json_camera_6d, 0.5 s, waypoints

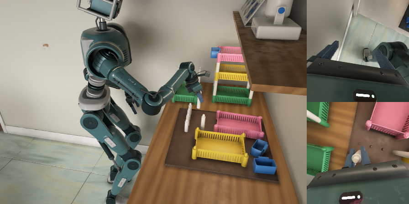R 258 -16 1309, 43 74 51, 21 47 -86, 18. L -134 56 1914, 37 85 38, -11 45 -89, 110. Base. Camera 1554, -2 -87 -50
{"right": {"position": [0.258, -0.016, 1.309], "rotation": [0.879, -0.475, -0.051, 0.206, 0.474, -0.856], "gripper": 0.018}, "left": {"position": [-0.134, 0.056, 1.914], "rotation": [0.920, -0.291, -0.261, -0.111, 0.446, -0.888], "gripper": 0.110}, "base": [0.000, 0.000, 0.000]}

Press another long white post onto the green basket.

{"right": {"position": [0.247, -0.088, 1.398], "rotation": [0.791, -0.590, 0.163, 0.476, 0.425, -0.769], "gripper": 0.000}, "left": {"position": [-0.134, 0.056, 1.914], "rotation": [0.920, -0.291, -0.261, -0.111, 0.445, -0.888], "gripper": 0.110}, "base": [0.000, 0.000, 0.000]}
